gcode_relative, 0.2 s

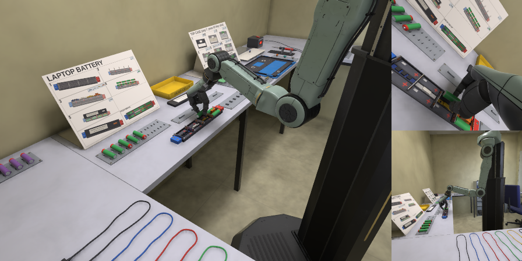R 336 -428 804, -19 -2 -98, 68 -72 -12, 5, tips 20 39 148, 22 71 150, 8 54 75, -13 51 67. Base. Camera 509 555 1334, -13 -84 -54, -99 16 -2

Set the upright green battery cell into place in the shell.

G91 G1 X-0.1 Y-0.1 Z-0.4 A0.1 B0.2 C0.0 S0.0
